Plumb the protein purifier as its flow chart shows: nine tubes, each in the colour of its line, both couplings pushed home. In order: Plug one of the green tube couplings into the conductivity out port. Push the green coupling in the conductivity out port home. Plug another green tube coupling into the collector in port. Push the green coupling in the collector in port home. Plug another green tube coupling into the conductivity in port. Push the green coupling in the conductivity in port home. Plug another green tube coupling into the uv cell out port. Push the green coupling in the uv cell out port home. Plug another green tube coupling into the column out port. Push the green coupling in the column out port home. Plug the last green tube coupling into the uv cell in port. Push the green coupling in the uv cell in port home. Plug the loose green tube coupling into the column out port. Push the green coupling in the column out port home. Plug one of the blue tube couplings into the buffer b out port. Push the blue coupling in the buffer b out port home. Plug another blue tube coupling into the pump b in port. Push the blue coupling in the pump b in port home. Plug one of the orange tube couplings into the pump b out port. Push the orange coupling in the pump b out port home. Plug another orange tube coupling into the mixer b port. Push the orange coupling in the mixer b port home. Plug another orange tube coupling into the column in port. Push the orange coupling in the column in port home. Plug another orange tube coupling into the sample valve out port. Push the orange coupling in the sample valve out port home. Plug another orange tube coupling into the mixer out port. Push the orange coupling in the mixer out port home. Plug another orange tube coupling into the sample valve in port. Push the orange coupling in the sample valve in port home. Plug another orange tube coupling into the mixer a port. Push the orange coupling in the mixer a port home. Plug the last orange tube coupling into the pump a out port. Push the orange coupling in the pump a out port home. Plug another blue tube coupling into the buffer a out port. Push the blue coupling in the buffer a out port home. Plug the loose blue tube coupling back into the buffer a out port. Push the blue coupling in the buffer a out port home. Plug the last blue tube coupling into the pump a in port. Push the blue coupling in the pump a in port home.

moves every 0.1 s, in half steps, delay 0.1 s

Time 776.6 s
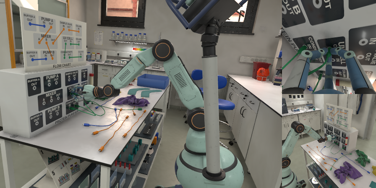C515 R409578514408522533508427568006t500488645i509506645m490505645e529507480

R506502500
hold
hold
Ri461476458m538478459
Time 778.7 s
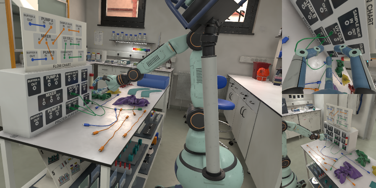C515 R446566507414545526502452588032t500476647i521512647m479512646e567491472

R596502546468532470500
R593502560468540470500
R584504571469546469500
R575504575475550469500
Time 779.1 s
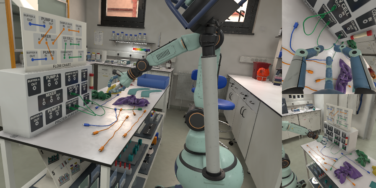C515 R466567517432567531517473595032t500476647i521512647m479512646e580490466

R567506574479552467500
R562508571482554467500
R556510571483554469500
R552514570487554470500
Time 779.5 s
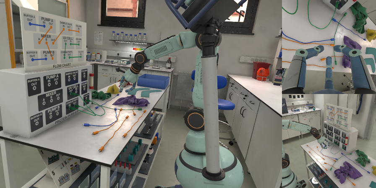C515 R481569532462584538546481587032t500476647i521512647m479512646e577490465

R548518568489554469500
R545522565492554469500
R543530564495552466500
R541536564496552465500
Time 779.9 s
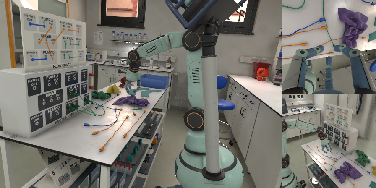C515 R494575547502593538573473562032t500476647i521512647m479512646e560493475

R539544562497552463500
R536556560499550462500
R532570555500546460500
R525580545500542460500
